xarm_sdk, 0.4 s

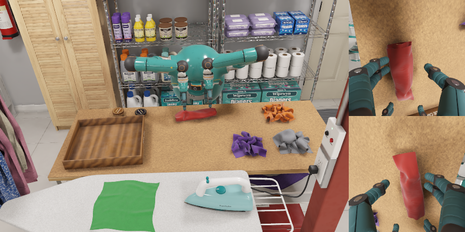R 445 -89 90, 23 1 -97, -97 -7 -23, 74, tips 0 -46 145, 12 45 147, -12 45 147. L 427 60 91, 25 2 -97, 96 9 26, 74, tips 0 46 146, 12 -45 147, -12 -45 147. Base. Camera 1967 -32 1102, -81 -6 -58, -4 100 -5
right.set_servo_cartesian([445.2, -89.2, 90.2, -166.7, -0.2, -85.6])
right.set_gripper_position(500)
right.move_thumb(0.0, -46.0, 145.3)
right.move_index(11.5, 45.3, 146.7)
right.move_middle(-11.5, 45.3, 146.7)
left.set_servo_cartesian([426.9, 59.8, 91.3, 165.2, -0.1, 95.1])
left.set_gripper_position(500)
left.move_thumb(0.0, 46.1, 145.7)
left.move_index(11.5, -45.3, 147.0)
left.move_middle(-11.5, -45.1, 146.7)
base.move(0.0, 0.0, 0.0)

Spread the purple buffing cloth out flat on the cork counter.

right.set_servo_cartesian([466.2, -114.3, 123.3, -175.4, -0.2, -85.6])
right.set_gripper_position(504)
right.move_thumb(0.0, -46.1, 145.3)
right.move_index(11.5, 45.2, 146.7)
right.move_middle(-11.5, 45.2, 146.7)
left.set_servo_cartesian([448.5, 97.5, 122.3, 174.7, -0.4, 95.0])
left.set_gripper_position(502)
left.move_middle(-11.5, -44.8, 146.7)
base.move(0.0, -0.1, 0.0)
